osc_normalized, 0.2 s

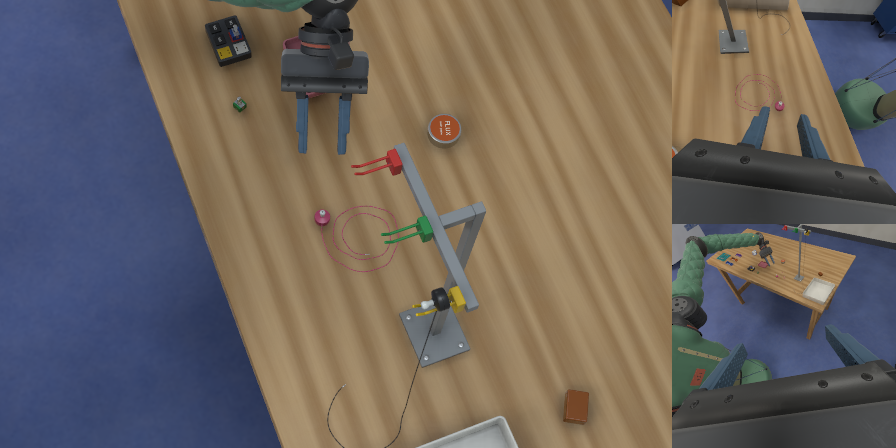R 543 -57 1442, 0 78 -63, 99 7 9, 110. L 456 953 905, 37 -63 -68, -86 -51 0, 40. Camera 796 347 2217, -18 36 -91, 85 52 3

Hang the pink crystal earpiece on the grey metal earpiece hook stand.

[0.002, 0.002, 0.000, 0.000, 0.000, 0.000, -1.00, 0.014, -0.033, -0.121, -0.006, -0.003, -0.017, 0.27]
